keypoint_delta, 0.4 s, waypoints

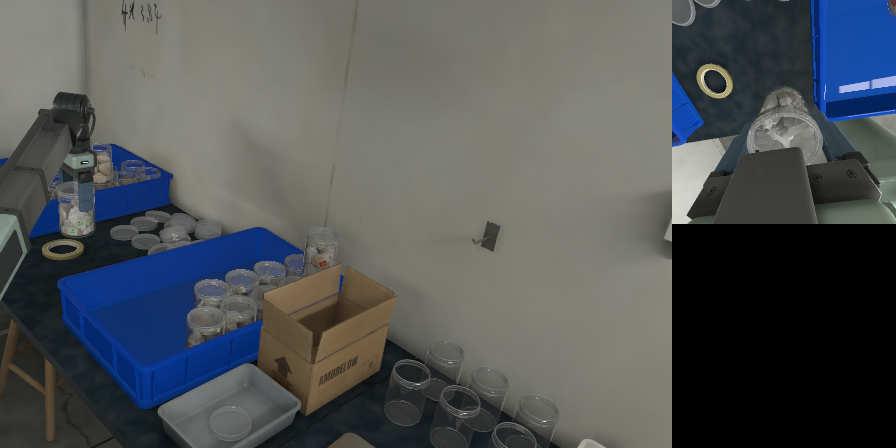R -537 601 1297, 0 100 0, 73 0 -68, 83. Camera 852, 6 41 91, 99 -14 0

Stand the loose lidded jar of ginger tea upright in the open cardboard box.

R578448470507500501498501509
